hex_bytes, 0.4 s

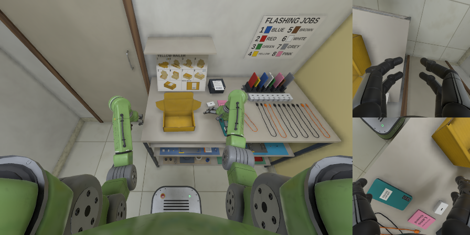R 270 714 448, -16 99 6, -69 -16 70, 126, tips 18 -94 133, 18 94 134, -18 93 134, -18 -94 134. L -264 681 423, -3 97 25, -99 0 -15, 36, tips 18 26 146, 18 -26 147, -18 -26 147, -18 27 147. Base. Head 0 56. Camera 800, 0 83 56, 100 0 0

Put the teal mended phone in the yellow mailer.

5B35F687991F713D4B0008008008008008008008008008008008008007FF803804800800800B6E800800800800800800800800800800800800800800800800800
